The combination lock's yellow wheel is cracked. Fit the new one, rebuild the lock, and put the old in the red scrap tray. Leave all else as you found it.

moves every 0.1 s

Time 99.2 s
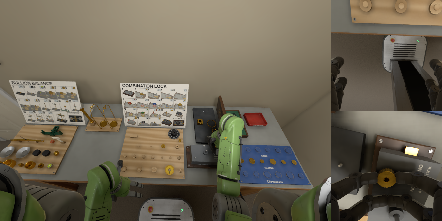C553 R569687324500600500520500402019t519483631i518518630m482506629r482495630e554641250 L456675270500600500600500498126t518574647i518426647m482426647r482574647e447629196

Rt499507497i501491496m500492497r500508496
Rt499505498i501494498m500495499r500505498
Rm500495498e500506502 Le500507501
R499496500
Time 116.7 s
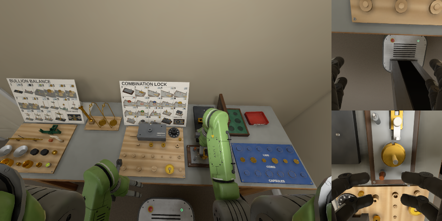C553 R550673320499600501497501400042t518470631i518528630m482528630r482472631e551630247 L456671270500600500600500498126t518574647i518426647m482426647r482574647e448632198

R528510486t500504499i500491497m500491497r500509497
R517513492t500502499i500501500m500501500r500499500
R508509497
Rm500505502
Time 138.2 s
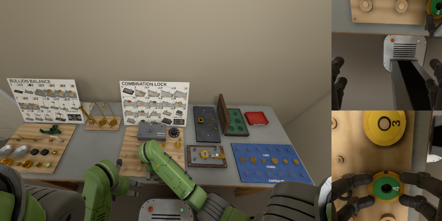C553 R486698299500600500497500400035t518474630i518525630m482525630r482474630e543642249 L456671270500600500600500498126t518574647i518426647m482426647r482574647e448632198

R501505500m500497499r500503499
R501504499t500501500i500499500m500499500r500501500
R500502500t500499500i500501500m500501500r500499500
R500501500t500498500m500501500r500499500
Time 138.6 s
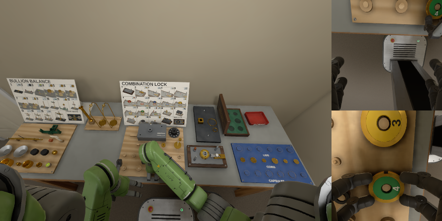C553 R486700299500600500497500400036t518474630i518526630m482526631r482474630e544643249 L456671270500600500600500498126t518574647i518426647m482426647r482574647e448632198

Rt500498500i500502500m500502500r500498500
Rt500497500i500503500m500503500r500497500
Rt500497500i500504500m500504500r500497500
Rm500502500
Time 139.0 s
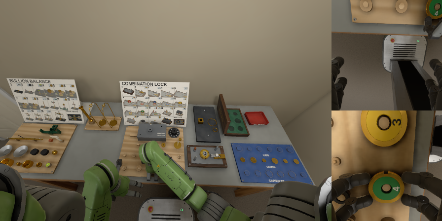C553 R486700299500600500497500400042t518470630i518529630m482529630r482471630e544643249 L456671270500600500600500498126t518574647i518426647m482426647r482574647e448632198

R501499500m500501500
R501494500
R503489500t500505500i500497500m500497500r500503500
R514482503t500503500i500498500m500498500r500502500
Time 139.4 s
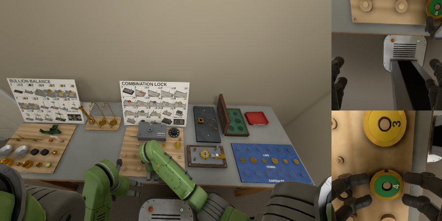C553 R487698299500600500497500400043t518471630i518530630m482529630r482470630e544642248 L456671270500600500600500498126t518574647i518426647m482426647r482574647e448632198

R528478507t500504500i500495499m500495499r500505499
R540478511500501500500i500497500m500497500r500503500
R548482513i500497499m500497499r500503499
R551484514500501499500t500500501i500499501m500500501r500501501
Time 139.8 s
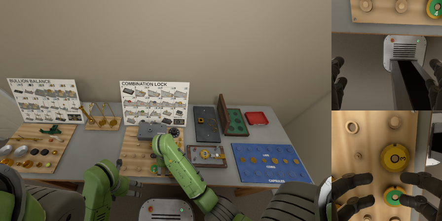C553 R502689304499600500496500400036t518474630i518526630m482525630r482474630e549640244 L456671270500600500600500498126t518574647i518426647m482426647r482574647e448632198

R551485514500502499500t500499500i500498500m500498500r500502500
R550485514t500502499i500495499m500495499r500505499
R550485513500502499500t500501499i500501500m500501500r500499500
R551486514i500502501m500502501
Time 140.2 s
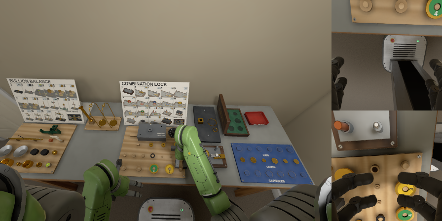C553 R521683309499600500494500400032t518475630i518523630m482523630r482477630e552637240 L456671270500600500600500498126t518574647i518426647m482426647r482574647e448632198

R552488514500501498500t500499501m500503501r500497501
R551491514500501498500
R548494513500502499500
R539496510
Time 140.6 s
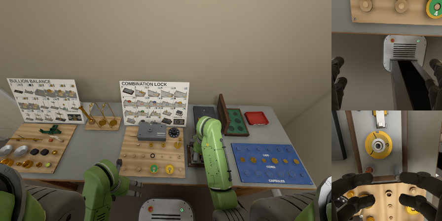C553 R545678316499600500491500400035t518474631i518525631m482525631r482475631e552634242 L456671270500600500600500498126t518574647i518426647m482426647r482574647e448632198

R527498507
R514499504
hold
R501499500
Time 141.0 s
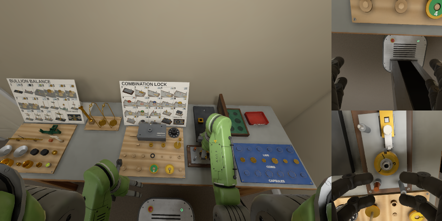C553 R552678318499600500491500400035t518474631i518525631m482525631r482474631e552633243 L456671270500600500600500498126t518574647i518426647m482426647r482574647e447632198

R500499500500501499500
hold
R500500500
R500502500
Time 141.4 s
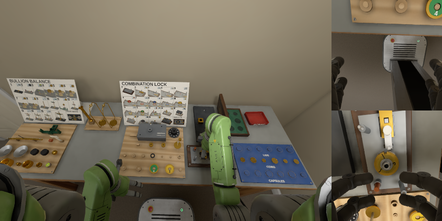C553 R552678318500600500490500401035t518474631i518525631m482525631r482474631e552633243 L456671270500600500600500498126t518574647i518426647m482426647r482574647e448632198

R500508500e500500498 Le500501500
R500516500
R500522499
R500524499
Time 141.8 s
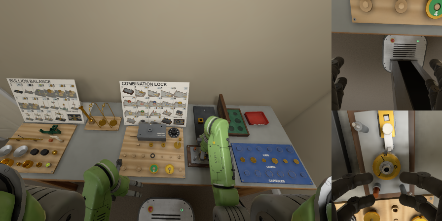C553 R552684318500600500490500401035t518474631i518525631m482526631r482474631e552635243 L456671270500600500600500498126t518574647i518426647m482426647r482574647e448632198

R500521500
R500515500t500504500i500497500m500497500r500503500
R500508500t500507500i500495500m500495500r500505500
R500504499i500495500m500495500r500505500
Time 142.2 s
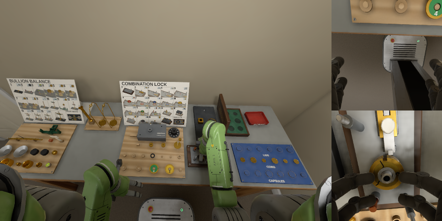C553 R552691318500600500490500401029t518478631i518523631m482523631r482477631e552637242 L456671270500600500600500498126t518574647i518426647m482426647r482574647e448632198

Ri500495500m500495500r500505500
Ri500495500m500495500r500505500
R500500500t500501500m500496500r500504500
Rt500502500i500499500
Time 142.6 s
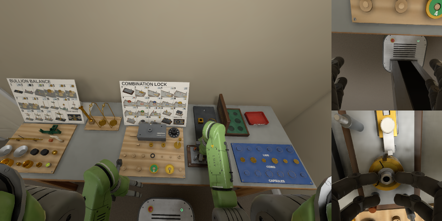C553 R552691318500600500490500401021t518481631i518518631m482517631r482483631e552638242 L456671270500600500600500498126t518574647i518426647m482426647r482574647e448632198

Rt500500499i500497499m500498499r500502499
Rt500501498i500494497m500496498r500504498
hold
Rt500503499i500493498m500495499r500504499
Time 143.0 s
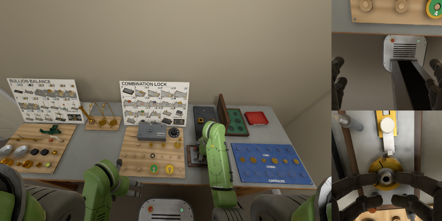C553 R552691318500600500490500401020t518481630i518517630m482514629r482486629e552638242 L456671270500600500600500498126t518574647i518426647m482426647r482574647e448632198

Rt500504499i500493498m500496499r500504499
Rt500505499i500492497m500496499r500504499
R500499500t500505498i500491497m500497499r500503499
R500492500t500504498i500493497m500500499r500501500
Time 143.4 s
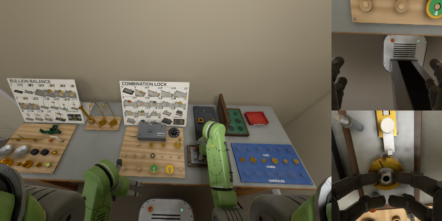C553 R552690318500600500490500401020t518481631i518517631m482509628r482491628e552637242 L456671270500600500600500498126t518574647i518426647m482426647r482574647e448632198

R499483500t500503499i500494498m500502501r500498501
R495474500500499500500t500502499i500495498m500503502r500497502
R487469500i500496498m500503502r500496502
R470479500500499500500m500503501r500497501
